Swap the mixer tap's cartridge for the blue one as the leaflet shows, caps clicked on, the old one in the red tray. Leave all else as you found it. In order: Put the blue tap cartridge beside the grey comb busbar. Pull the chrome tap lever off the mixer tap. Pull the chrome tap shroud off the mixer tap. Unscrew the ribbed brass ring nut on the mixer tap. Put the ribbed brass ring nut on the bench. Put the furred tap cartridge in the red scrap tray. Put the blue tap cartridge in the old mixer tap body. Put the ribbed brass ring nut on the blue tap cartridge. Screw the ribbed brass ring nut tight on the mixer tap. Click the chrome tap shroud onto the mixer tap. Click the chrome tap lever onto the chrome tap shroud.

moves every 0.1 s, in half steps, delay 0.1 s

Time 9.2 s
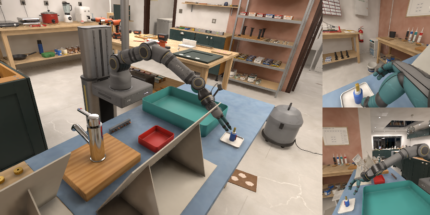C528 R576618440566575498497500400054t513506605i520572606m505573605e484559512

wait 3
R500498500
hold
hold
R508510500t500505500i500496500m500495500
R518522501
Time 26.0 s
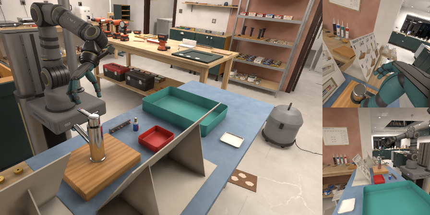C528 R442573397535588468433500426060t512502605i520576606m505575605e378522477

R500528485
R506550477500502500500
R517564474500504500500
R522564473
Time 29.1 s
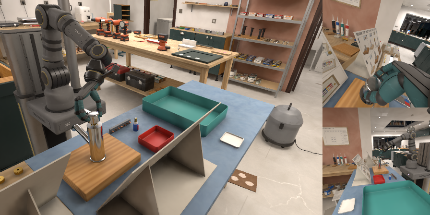C528 R446587391535588467431500427029t514517605i518559606m502558606e386523471

Rt501538483m503479490
hold
hold
hold
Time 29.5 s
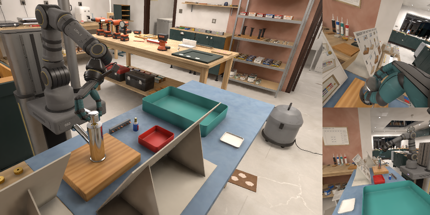C528 R446586391534588468431500427029t511516604i519558606m507558606e386523471

R500492500t503536486i499482494m498481492
R500484500t504534488i499484495m497482493
R500472506t504532489i499485495m497483493
R501464519t505530490i498486496
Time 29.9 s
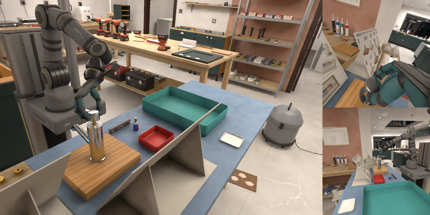C528 R446585391534588468431500427029t509516604i521557606m506559606e386523471

R504464547t505529491i498487496m499483493
R509472577m500484493
R511490600501500502500t505528491
R513510607
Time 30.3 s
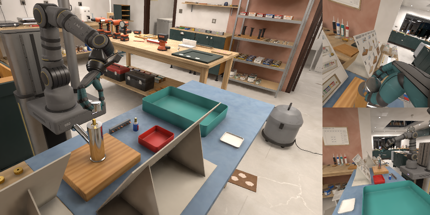C528 R447580399535588468432500427029t510516604i521557606m506559606e383522474

R511540594503500503500
R508570572503500503500
R505600543505500503500t505528492i497488496m498485494
R503622521
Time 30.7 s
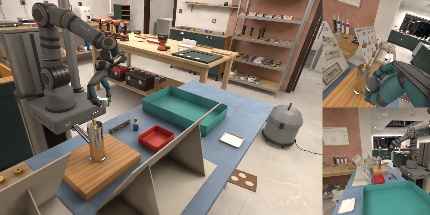C528 R449589415533589469432500427029t512515604i521557606m506559606e381522477

R500634506503500503500
R499636502503500503500
R500624500
R500608500
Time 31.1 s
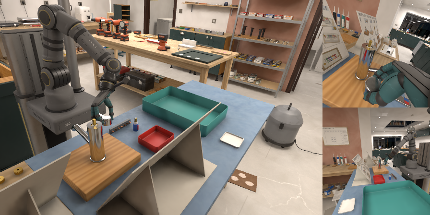C528 R449611416531590470431500427030t514515604i520558605m504558605e391524471

R500582500t502527492m500486495
R498560499
R498534499t501527492
hold
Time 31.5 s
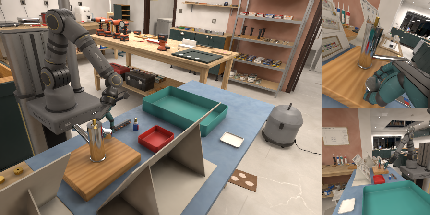C528 R449623417531590470431500427030t514515604i519558605m504558606e397526468

hold
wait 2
R501502498
R501506498
R501510498
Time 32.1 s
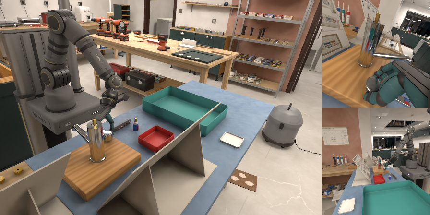C528 R449624417532590471431500427030t513515604i519558605m504558606e399527467

R501510498
R499510498
R499510498
R498510499
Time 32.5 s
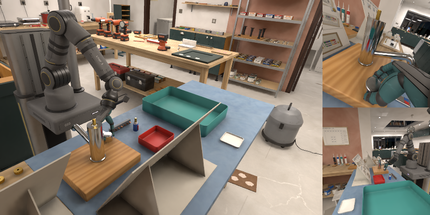C528 R449626416532590471431500427030t513515604i519558605m504558606e400527466

R500510500
R501498498t500527492
R500498500
hold
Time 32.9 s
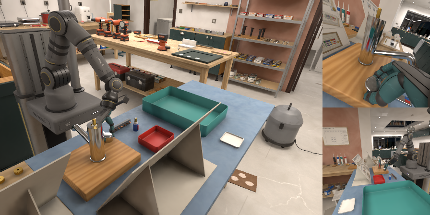C528 R449626416532590470431500427030t514515604i520558605m505558605e400527466

hold
hold
hold
Rt500522495i499490498m500489496
Rt500509499i500496499m500496499
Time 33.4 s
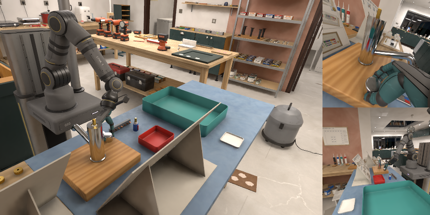C528 R449626416531590471431500427030t513515604i520558605m504558606e400527466

Rt500499500i500501500m500501500
Rt500499500i500501500m500501500
Rt500499500i500502500m500502500
Rt500498500i500502500m500502500
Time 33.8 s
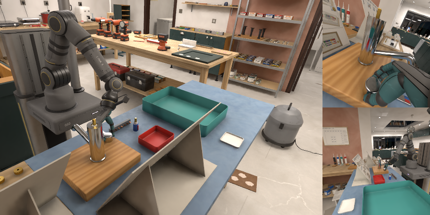C528 R449626417531590471431500427035t513513605i520560606m504560606e400527466

Rt500496500i500506500m500506500
Rt500492500i500510500m500511500
Rt500489500i500514500m501515500
Rt500487500i500515500m501515500
Rt500492499m501511499
